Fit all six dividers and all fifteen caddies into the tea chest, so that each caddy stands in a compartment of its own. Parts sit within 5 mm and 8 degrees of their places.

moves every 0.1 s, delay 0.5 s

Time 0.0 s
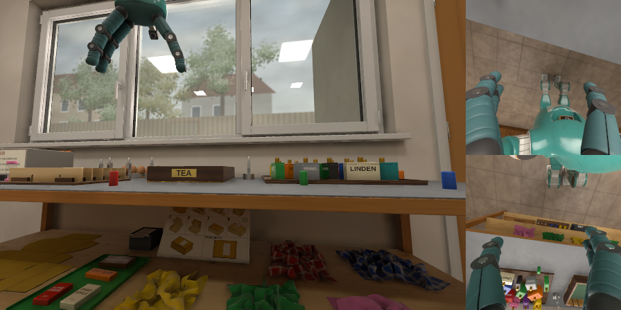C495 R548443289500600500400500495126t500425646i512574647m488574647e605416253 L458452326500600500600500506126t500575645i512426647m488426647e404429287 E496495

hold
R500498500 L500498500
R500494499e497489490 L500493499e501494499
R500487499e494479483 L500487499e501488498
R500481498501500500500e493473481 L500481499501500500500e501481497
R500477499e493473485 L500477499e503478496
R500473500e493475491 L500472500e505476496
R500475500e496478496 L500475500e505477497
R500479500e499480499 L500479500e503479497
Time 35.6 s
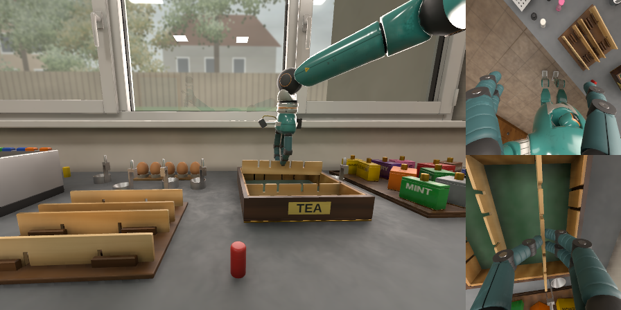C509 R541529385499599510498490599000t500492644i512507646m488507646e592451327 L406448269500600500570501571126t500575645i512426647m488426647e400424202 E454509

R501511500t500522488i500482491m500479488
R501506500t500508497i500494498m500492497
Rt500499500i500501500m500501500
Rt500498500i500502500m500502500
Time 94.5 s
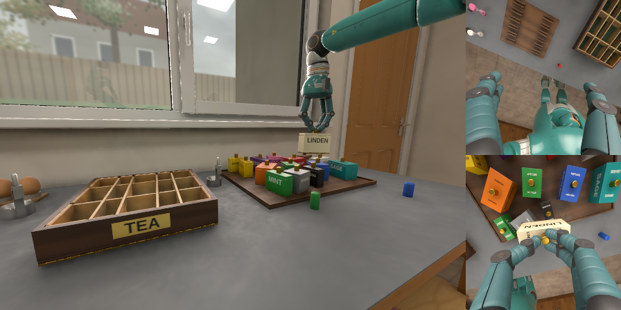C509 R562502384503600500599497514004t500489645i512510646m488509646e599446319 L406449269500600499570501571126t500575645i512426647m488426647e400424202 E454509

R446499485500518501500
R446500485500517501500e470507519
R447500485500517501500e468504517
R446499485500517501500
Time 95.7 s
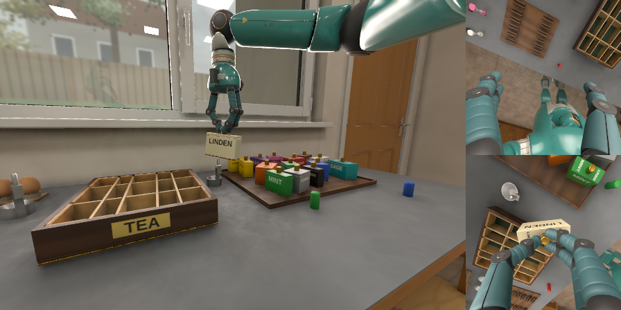C509 R492502365499600500581501441003t500489645i512510646m488509646e565454341 L406448269500600500570501571126t500575645i512426647m488426647e400424202 E454509

R446500485501517501500e448498491
R446499485501515501500e448498487
R449501485501512501500e450500484
R454503487501508501500e455501482
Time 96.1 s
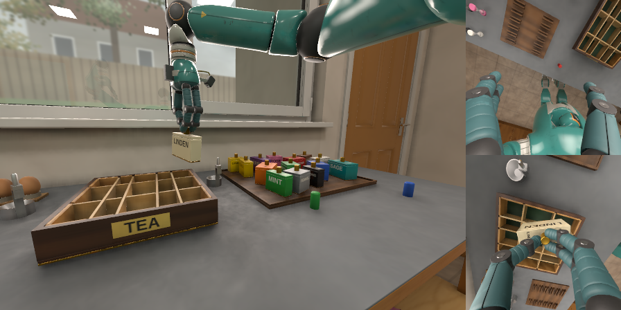C509 R468502359498600502564503423003t500489645i512510646m488509646e545456344 L406448269500600500570501571126t500575645i512426647m488426647e400424202 E454509

R468511491e469506487
R483517495e485508494
R494513499
R499504500
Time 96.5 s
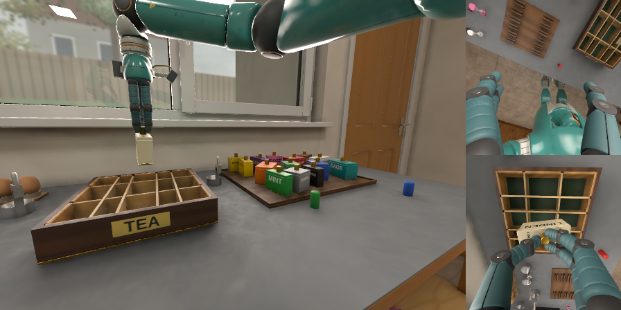C509 R445501352499600503544504410003t500489645i512510646m488509646e522456340 L406448269500600499570501571126t500575645i512426647m488426647e400424203 E454509

hold
R500500500500501500500
hold
R500500500500500500500
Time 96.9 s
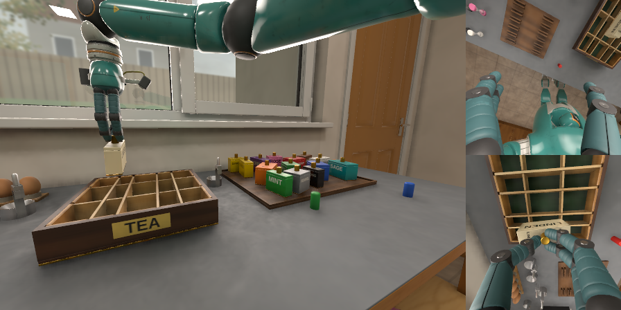C509 R433507349498600504540504408003t500489645i512510647m488509646e508458334 L406449269500600500570501571126t500575645i512426647m488426647e400424202 E454509

Rt500509497i500491496m500495498
hold
hold
R500507499500501498500
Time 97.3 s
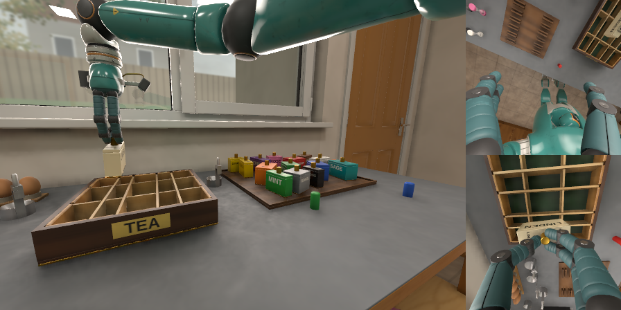C509 R433507349498600504539505408003t500489645i512510647m488509646e508459334 L406449269500600500570501571126t500575645i512426647m488426647e400424202 E454509

R499513499500502497500
R498517499500503497500
R498516499500503497500
R499515499
R500513500
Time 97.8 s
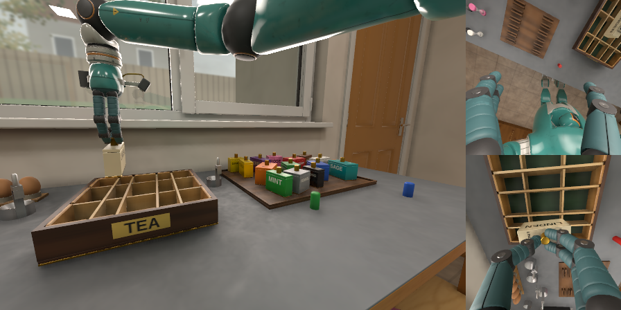C509 R433507349498600504539505408003t500489645i512510646m488509646e508459334 L406449269500600500570501571126t500575645i512426647m488426647e400424202 E454509

R500512500
R501511500
R501508498499500500500
R501504498498500499500
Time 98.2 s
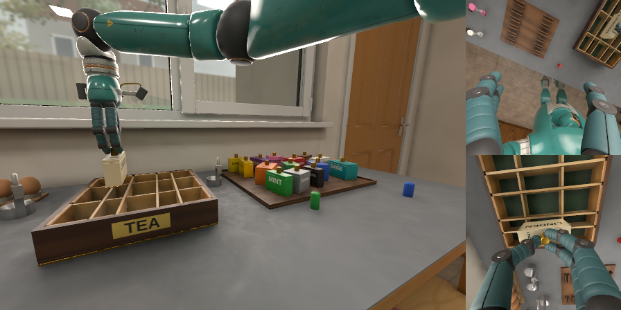C509 R433514348503600504536503407003t500489645i512510646m488509646e505461333 L406449269500600500570501571126t500575645i512426647m488426647e400424202 E454509

R499505501497500499500
R498509503496500498500
R498515504496500498500
R499518503497500499500
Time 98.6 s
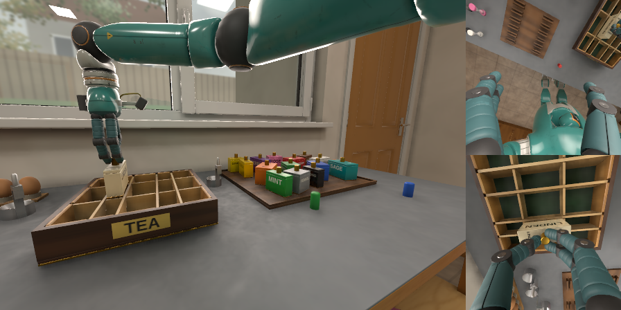C509 R433519348503600504535503407003t500489645i512510646m488509646e505464334 L406449269500600500570501571126t500575645i512426647m488426647e400424202 E454509

R500518502498500499500
R499515501t500507497i500493497m500496499
R499509500t500502499i500498499m500499500
R500503500t500499500i500501500m500501500
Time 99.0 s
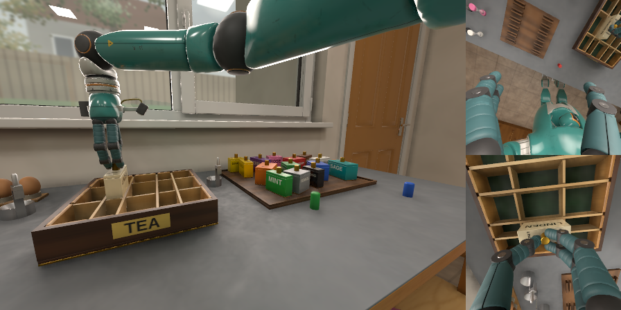C509 R433522348505600500535498406003t500489645i512510646m488509646e503466333 L406449269500600500570501571126t500575645i512426647m488426647e400424202 E454509

Rt500498500i500502500m500502500
Rt500497500i500503500m500503500
Rt500496500i500504500m500505500
Rt500495500i500505500m500506500
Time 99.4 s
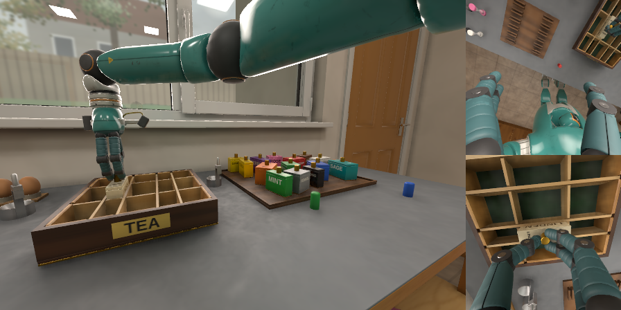C509 R432530349507600496535494407004t500489645i512510646m488509646e501470331 L406449269500600500570501571126t500575645i512426647m488426647e400424202 E454509

hold
Ri500502500
hold
hold
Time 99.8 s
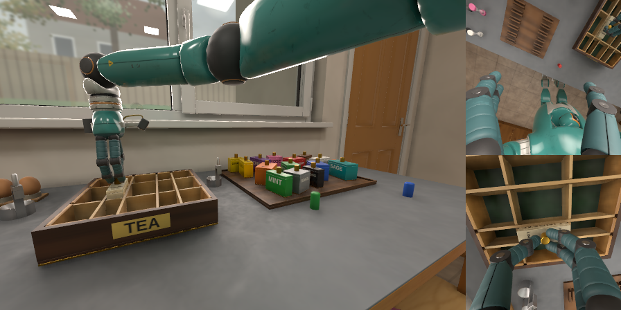C509 R432530349507600497535494407008t500487645i512513647m488511646e501470332 L406449269500600500570501571126t500575645i512426647m488426647e400424202 E454509

hold
R500490500
R502479501
R510473505
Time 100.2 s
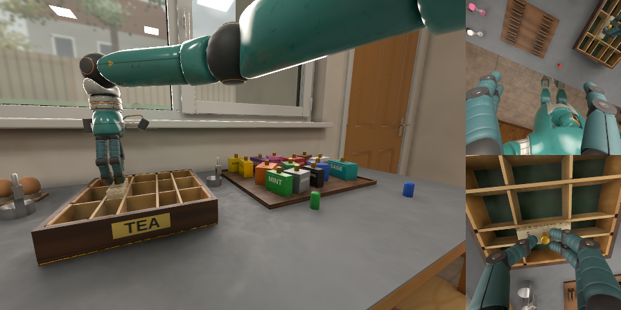C509 R432530349507600497535494407018t500482645i512517647m488517646e501470332 L406449269500600500570501571126t500575645i512426647m488426647e400424202 E454509

R521476510500501500500
R533484518500504501500
R543493523500507501500
R548499525499510500500
R547500524499512500500
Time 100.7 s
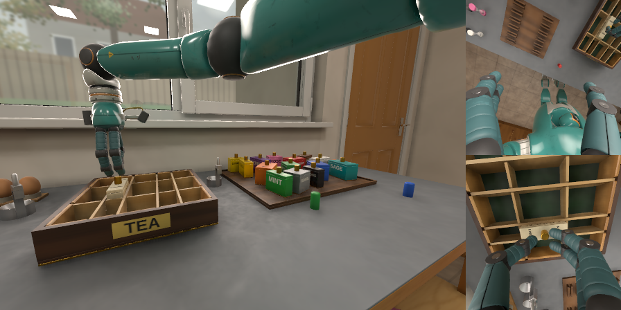C509 R433525350507600497535495407018t500482645i512517647m488517646e501468332 L406449269500600500570501571126t500575645i512426647m488426647e400424202 E454509

R547500525500513500500
R547500525500512501500
R547500524500512501500
R548500525500513500500
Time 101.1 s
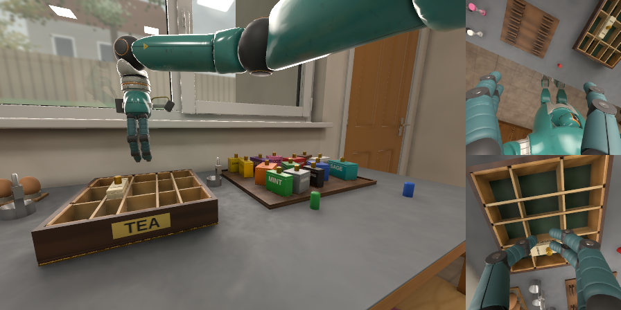C509 R448519357505600497528495404018t500482645i512517647m488517646e515464339 L406449269500600500570500571126t500575645i512426647m488426647e400424202 E454509

R547500525500513500500
R546500525500513501500
R547500525500513501500
R547500524500512500500
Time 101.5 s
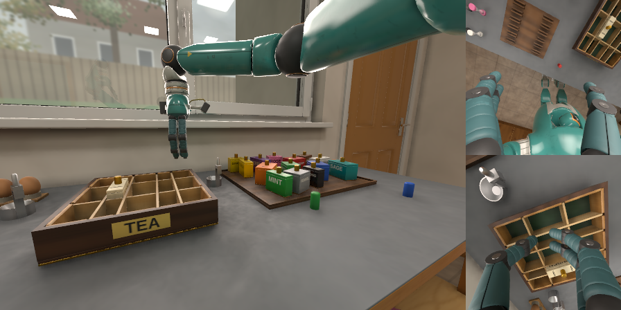C509 R469519368503600496510495401018t500482645i512517647m488517646e534464344 L406449269500600500570500571126t500575645i512426647m488426647e400424202 E454509

R547500524501512500500
R546500525501513501500e527492494
R547500525500513501500
R547500525500512500500
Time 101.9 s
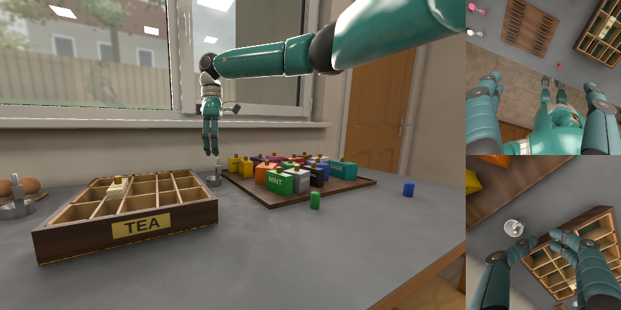C509 R489519378501600495491495401018t500482645i512517647m488517646e551463344 L406449269500600500570500571126t500575645i512426647m488426647e400424202 E454509

R544501523501511500500
R540500521501509500500
R533499517500505500500
R523500513500502500500
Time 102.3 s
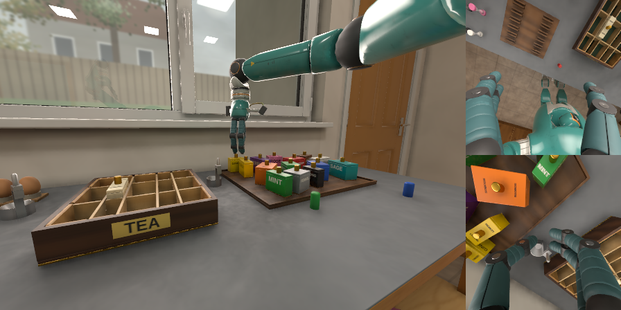C509 R509519389500600496472496404018t500482645i512517647m488517646e564460342 L406449269500600500570500571126t500575645i512426647m488426647e400424202 E454509

R511501507
hold
R500500500
hold
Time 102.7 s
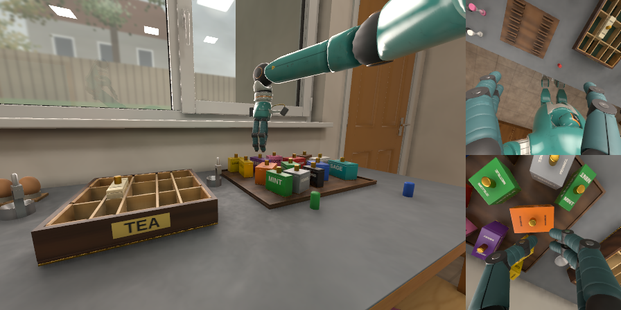C509 R528519398499600497459496409018t500482645i512517647m488517646e572459340 L406448269500600500570500571126t500575645i512426647m488426647e400424202 E454509

hold
hold
hold
R500509500
R500518500
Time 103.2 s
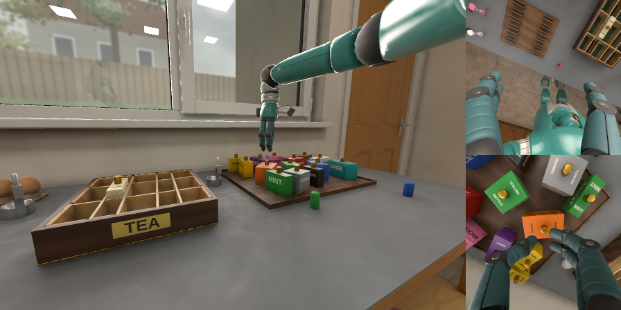C509 R532519401499600497458496409018t500482645i512517647m488517646e573460339 L406448269500600500570501571126t500575645i512426647m488426647e400424202 E454509

R499521500
R499519500t500504500i500496500m500497500
R500517500t500505500i500495500m500496500
R501513500i500495500
R501507500t500505500i500495500m500496500
Rt500505500i500495500m500496500
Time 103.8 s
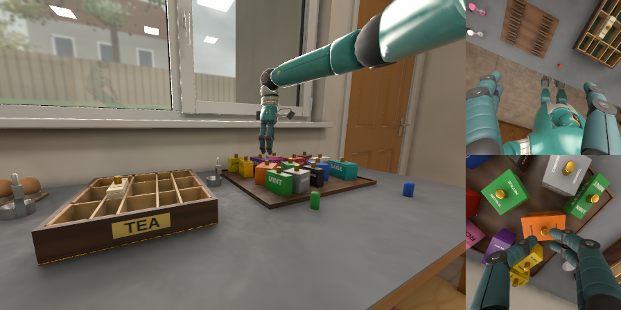C509 R532523401499600497458496409018t500482645i512517647m488517646e573461340 L406449269500600500570501571126t500575645i512426647m488426647e400424202 E454509

R500500500t500505500i500495500m500496500
Rt500501500i500499500m500499500
Rt500505497i500497498m500496498
Rt500509496i500494497m500493497
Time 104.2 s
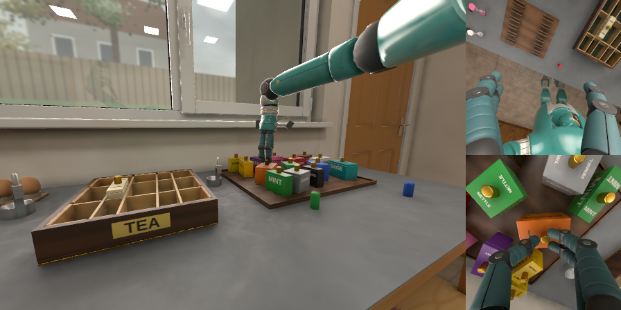C509 R532530401499600497458496409011t500486645i512513647m488514646e573463340 L406449269500600500570501571126t500575645i512426647m488426647e400424202 E454509

Rt500511495i500492496m500492496
Rm500492497
R500498500m500491497
R500489500
R500476500i500494498
R500463500
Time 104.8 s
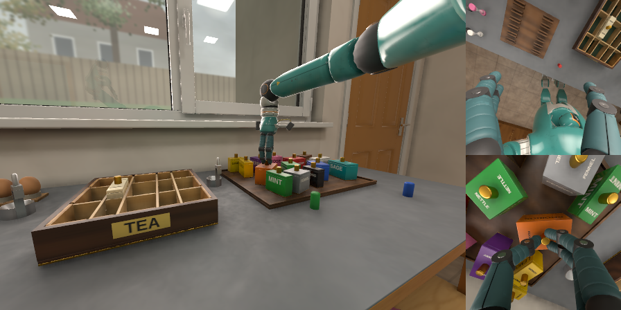C509 R532530401499600497458496409004t500490645i512509646m488512646e573463340 L406449269500600500570501571126t500575645i512426647m488426647e400424202 E454509

R499453499
R492452495
R483457490
R470471483500497500500
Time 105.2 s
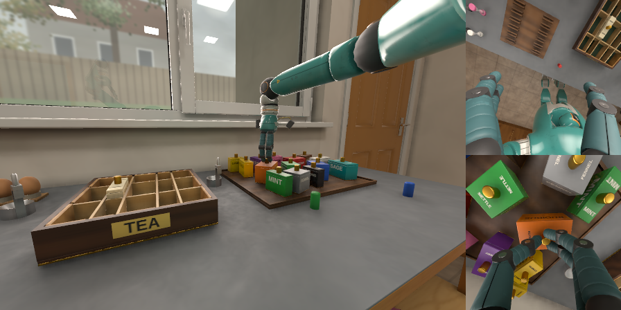C509 R532527401499600497458496409003t500490645i512508646m488512646e573463340 L406448269500600500570501571126t500575645i512426647m488426647e400424202 E454509

R459485477501493500500e489492502
R453494474501489499500e485497504
R452497473501486499500e482501505
R451501473501484499500e478503506
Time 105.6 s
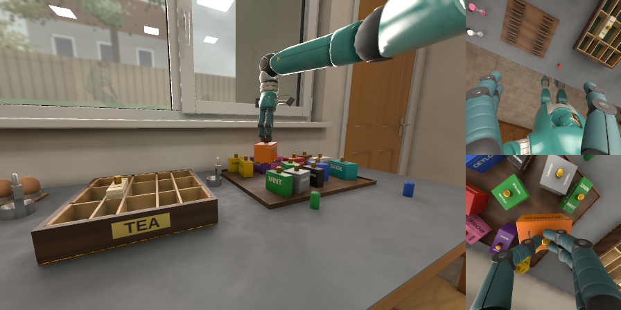C509 R530508400498600497458496409003t500490645i512507646m488512647e572458339 L406448269500600500570501571126t500575645i512426647m488426647e400424202 E454509

R451500473501483500500i500496499m500490496e476502506
R452499473501484501500e475501505
R452499473501484501500e472501504
R452499473501484500500e469502503
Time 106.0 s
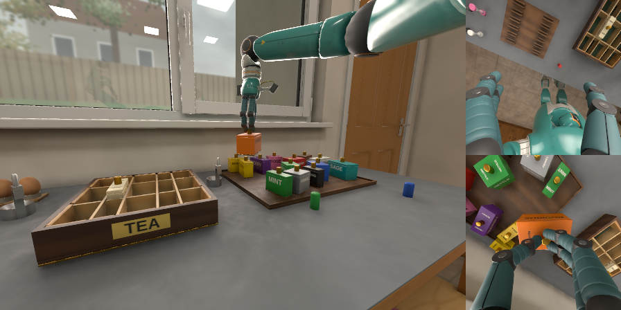C509 R512502390500600498469498405003t500490645i512507646m488512647e568455340 L406449269500600500570501571126t500575645i512426647m488426647e400424202 E454509

R452500474501484500500e465501502
R452500474502484500500
R452499474502484501500
R453499473501485501500
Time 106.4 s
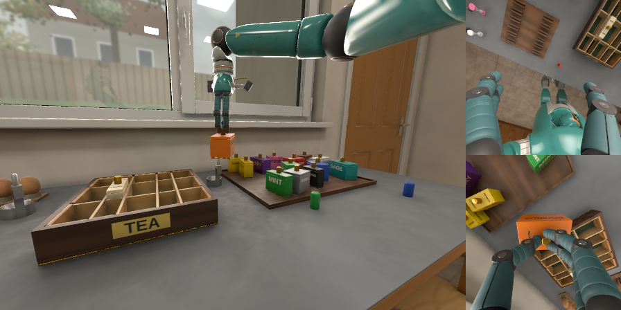C509 R492502379500600500492500400003t500490645i512508646m488512647e558456343 L406449269500600499570501571126t500575645i512426647m488426647e400424202 E454509

R453500473501485501500
R454501475501487501500
R459504478501490501500
R472511484501494500500
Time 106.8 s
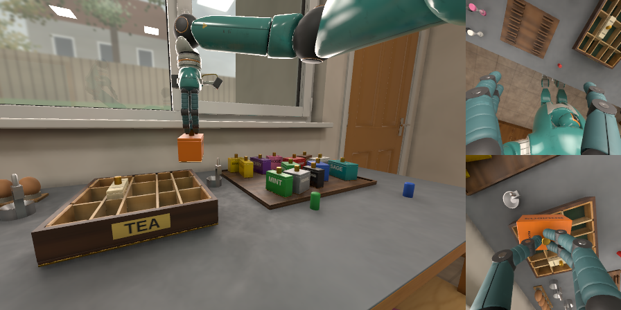C509 R471503367500600502517502401003t500490645i512508646m488512647e543457343 L406449269500600500570501571126t500575645i512426647m488426647e400424202 E454509

R487516492
R496512498
R499504500
hold
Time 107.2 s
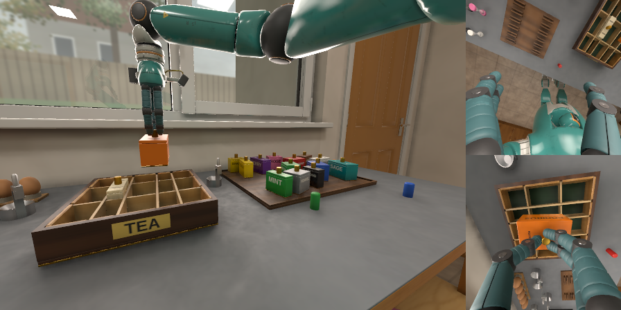C509 R451503357498600503536504407003t500490645i512508646m488512647e526458341 L406449269500600500570501571126t500575645i512426647m488426647e400424202 E454509

hold
R500500500
hold
hold
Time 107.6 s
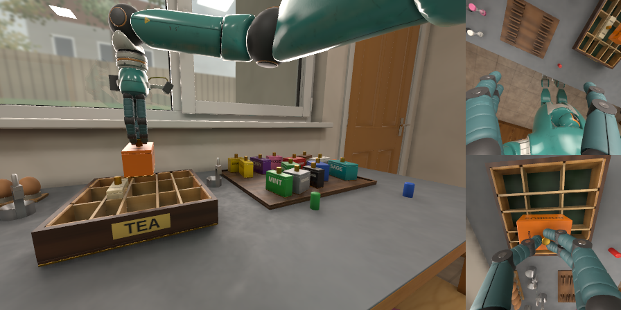C509 R445508353499600504540504408003t500490645i512508646m488512647e519460340 L406449269500600500570501571126t500575645i512426647m488426647e400425202 E454509

hold
R500505500499499499500
R500511500499497499500
R500515500499497498500
R500514501499498499500
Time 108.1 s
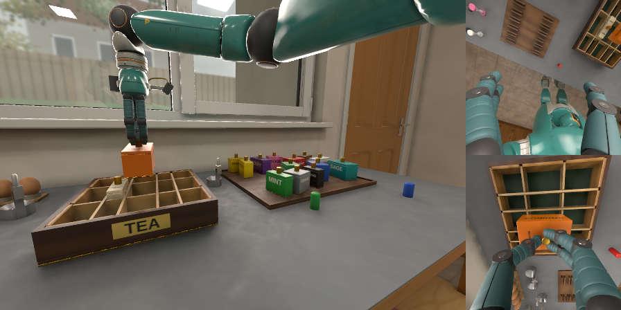C509 R445508353498600504539504408003t500490645i512508646m488512647e519460340 L406449269500600500570501571126t500575645i512426647m488426647e400425202 E454509

R500512501499499499500
R500512501
R500511500i500497499m500489495
R500510499
R500507498
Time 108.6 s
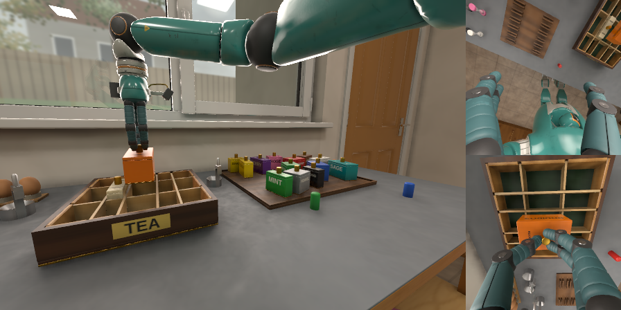C509 R445512353500600503542502409003t500490645i512508646m488512647e518462340 L406449269500600500570501571126t500575645i512426647m488426647e400425202 E454509

R501505498499500500500
R500506501496500499500
R498509504495500498500
R497514504496500498500
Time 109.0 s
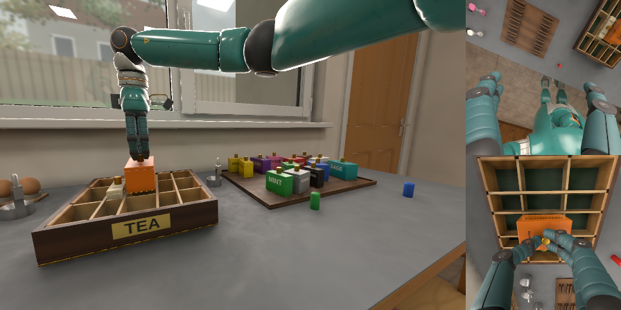C509 R445518354501600502543501410003t500490645i512508646m488512646e518465340 L406449269500600500570501571126t500575645i512426647m488426647e400425202 E454509

R498517503497500499500
R500518502
R500516501t500507497i500498499m500492497
R500509500500500500500t500502499i500499500m500497499
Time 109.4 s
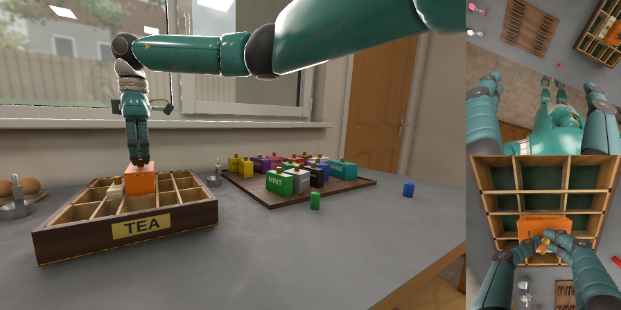C509 R445521353501600499543499410003t500490645i512508646m488512646e518466340 L406449269500600500570501571126t500575645i512426647m488426647e400425202 E454509

Rt500499500i500501500m500501500
Rt500498500i500502500m500502500
Rt500497500i500504500m500503500
Rt500496500i500505500m500504500
